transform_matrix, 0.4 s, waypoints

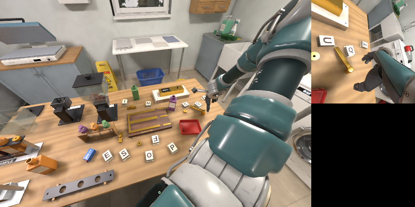R 231 -639 102, -26 -1 -97, 46 -88 -12, 77, tips 15 1 124, 24 95 126, 7 92 126, -10 41 63, -22 40 57. Base. Head -41 47. Camera 111 -58 635, 51 -45 -73, -66 -75 0
matrix: 0.851 0.455 -0.261 0.231 0.470 -0.882 -0.005 -0.639 -0.232 -0.118 -0.965 0.102; gripper: 0.077; thumb: 0.015 0.001 0.124; index: 0.024 0.095 0.126; middle: 0.007 0.092 0.126; ring: -0.010 0.041 0.063; little: -0.022 0.040 0.057
base: 0.000 0.000 0.000
head: -0.720 0.820

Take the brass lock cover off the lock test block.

matrix: 0.851 0.454 -0.262 0.231 0.470 -0.883 -0.002 -0.640 -0.232 -0.122 -0.965 0.110; gripper: 0.093; thumb: 0.015 -0.008 0.124; index: 0.024 0.101 0.126; middle: 0.006 0.101 0.125; ring: -0.010 0.040 0.066; little: -0.021 0.039 0.059
